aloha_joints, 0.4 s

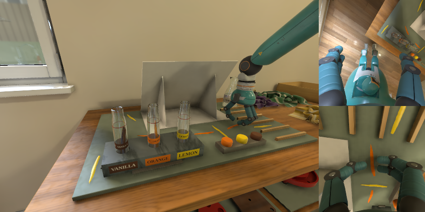R joints 55 104 -93 84 -61 46 0, 275 -650 28, 0 1 -100, -94 34 1, 20, tips 0 -19 129, 12 18 130, -12 18 130. L joints 122 32 -67 71 -69 107 -19, 439 -22 428, 1 0 -100, 0 -100 0, 126, tips 0 75 145, 12 -74 147, -12 -74 147. Torso joints 479. Base. Head -46 21. Camera 173 -67 293, 65 -67 -36, -72 -70 0
[2.124, 0.559, -1.168, 1.247, -1.204, 1.873, -0.329, 1.00, 0.000, 0.075, 0.145, 0.012, -0.074, 0.147, -0.012, -0.074, 0.147, 0.952, 1.816, -1.630, 1.463, -1.073, 0.804, 0.001, 0.16, 0.000, -0.019, 0.129, 0.012, 0.018, 0.130, -0.012, 0.018, 0.130, 0.479, 0.000, 0.000, 0.000, -0.799, 0.368]

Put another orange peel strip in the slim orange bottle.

[2.125, 0.558, -1.168, 1.246, -1.204, 1.874, -0.330, 1.00, 0.000, 0.075, 0.145, 0.012, -0.074, 0.147, -0.012, -0.074, 0.147, 0.923, 1.776, -1.639, 1.437, -1.063, 0.764, -0.007, 0.16, 0.000, -0.019, 0.129, 0.012, 0.018, 0.130, -0.012, 0.018, 0.130, 0.479, 0.000, 0.000, 0.000, -0.797, 0.366]
